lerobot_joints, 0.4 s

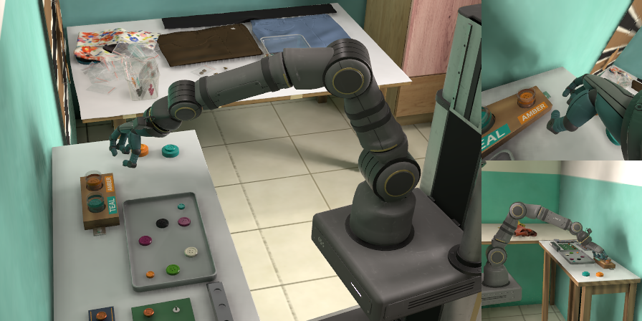R joints 8 18 -17 94 -18 26 74, 570 -228 52, 46 14 -88, 29 -96 0, 21, tips 14 16 91, 14 63 91, 5 36 62. Torso joints 332. Base. Camera 758 931 847, -30 -76 -57, -93 37 0
{"j1.pos": 8.0, "j2.pos": 18.2, "j3.pos": -17.0, "j4.pos": 93.8, "j5.pos": -18.2, "j6.pos": 26.1, "j7.pos": 74.4, "grip.pos": 26, "thumb_x.pos": 14.1, "thumb_y.pos": 16.2, "thumb_z.pos": 90.9, "index_x.pos": 13.8, "index_y.pos": 62.6, "index_z.pos": 91.2, "middle_x.pos": 5.3, "middle_y.pos": 36.4, "middle_z.pos": 62.0, "t1.pos": 331.8, "forward.pos": 0.0, "left.pos": 0.0, "turn_left.pos": 0.0}

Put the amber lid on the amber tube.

{"j1.pos": 10.3, "j2.pos": 16.9, "j3.pos": -24.4, "j4.pos": 99.4, "j5.pos": -20.8, "j6.pos": 23.1, "j7.pos": 80.0, "grip.pos": 26, "thumb_x.pos": 14.1, "thumb_y.pos": 16.1, "thumb_z.pos": 90.9, "index_x.pos": 13.8, "index_y.pos": 62.7, "index_z.pos": 91.1, "middle_x.pos": 5.4, "middle_y.pos": 36.4, "middle_z.pos": 62.1, "t1.pos": 331.8, "forward.pos": 0.0, "left.pos": 0.0, "turn_left.pos": 0.0}
